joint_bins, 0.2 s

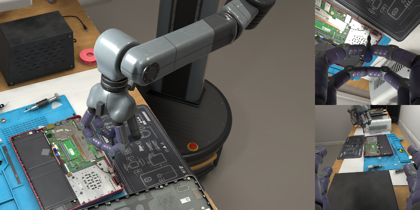R joints -19 29 44 113 -75 83 -146, 501 -374 261, 61 73 -29, 75 -66 -9, 151, tips 22 -87 176, 22 87 176, -22 87 176, -22 -87 176. L joints 83 9 -70 38 -113 87 103, 823 30 149, 17 -1 -99, 24 97 3, 4, tips 22 12 156, 22 -11 156, -22 -6 154, -22 7 154. Torso joints 558. Camera 1526 309 1039, -70 -17 -70, -31 95 9

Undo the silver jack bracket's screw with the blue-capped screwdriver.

128 128 128 128 128 128 128 255 128 128 128 128 128 128 128 128 128 128 128 128 129 125 128 121 137 129 52 0 128 128 128 128 128 128 128 128 128 128 128 128 128
